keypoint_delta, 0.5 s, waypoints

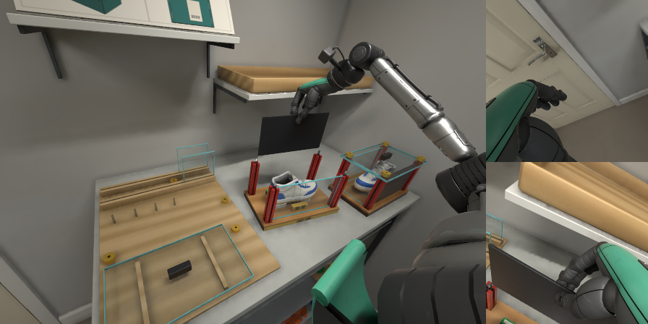R 185 193 596, -22 97 -5, -41 -5 91, 0, tips 16 39 125, 24 54 125, 8 53 125, -10 43 56, -22 42 51. L -469 119 7, 0 100 0, 66 0 -75, 96, tips 15 12 123, 21 -106 124, 4 -106 125, -13 -107 122, -28 -104 102. Base. Head -42 26. Camera 490, 5 52 85, 100 -9 0

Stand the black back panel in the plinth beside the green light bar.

R504524503498498495498499495t500512496i499495498m498492496r500500500l500500500 L500500500 B500500500
